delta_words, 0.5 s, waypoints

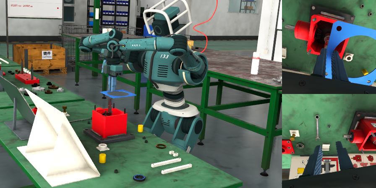R -171 380 2107, -20 94 -28, 79 -1 -61, 29. L -117 413 1835, 0 100 0, 57 0 -82, 12. Base. Camera 654, 1 23 97, 100 -6 0

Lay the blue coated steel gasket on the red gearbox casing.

R right 0 tipaway 0 L left 38 down 44 away 47 tipaway 0 close 12 B500500500
